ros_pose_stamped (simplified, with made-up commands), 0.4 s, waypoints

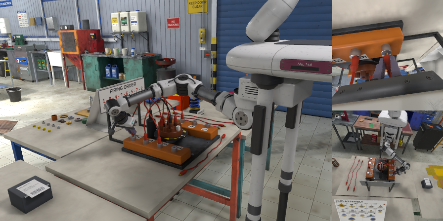R 802 176 117, 17 -60 -78, 96 28 0, 16. Base. Camera -256 992 662, 67 -68 -31, -72 -69 -4
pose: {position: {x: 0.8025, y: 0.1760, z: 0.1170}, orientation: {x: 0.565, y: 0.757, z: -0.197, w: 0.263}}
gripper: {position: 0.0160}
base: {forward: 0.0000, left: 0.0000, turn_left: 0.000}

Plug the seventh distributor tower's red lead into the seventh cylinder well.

pose: {position: {x: 0.8027, y: 0.1755, z: 0.1058}, orientation: {x: 0.565, y: 0.758, z: -0.197, w: 0.260}}
gripper: {position: 0.0000}
base: {forward: 0.0001, left: -0.0001, turn_left: 0.000}
